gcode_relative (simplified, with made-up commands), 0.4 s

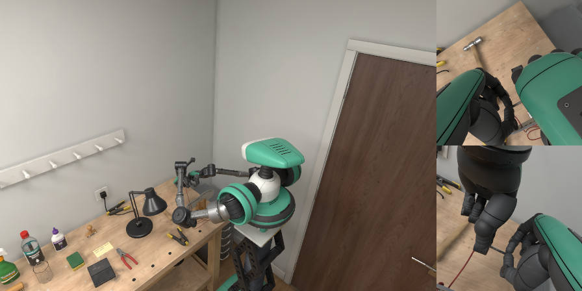R 499 66 246, 18 17 -97, 98 -1 18, 0, tips 18 37 107, 19 51 109, 7 45 63, -10 43 56, -22 42 51. L 493 107 243, -42 -18 -89, -91 3 42, 0, tips 18 -39 106, 19 -52 108, 7 -44 64, -10 -41 58, -21 -40 52. Base. Camera -566 968 1406, 58 -62 -52, -72 -70 3

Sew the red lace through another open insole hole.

T1 G91 G1 X0.0 Y0.0 Z0.0 A0.0 B0.0 C0.0 S9.5
T1 M100 (thumb) 0.0 -7.8 1.0
T1 M100 (index) -1.1 10.4 -0.3
T1 M100 (middle) 0.0 -1.0 5.1
T1 M100 (ring) 0.1 -2.6 3.6
T1 M100 (little) -0.5 -1.0 2.6
T2 M100 (middle) 0.0 -1.0 -1.5
T2 M100 (ring) -0.9 -0.7 -0.7
T2 M100 (little) -0.5 -1.3 -1.1
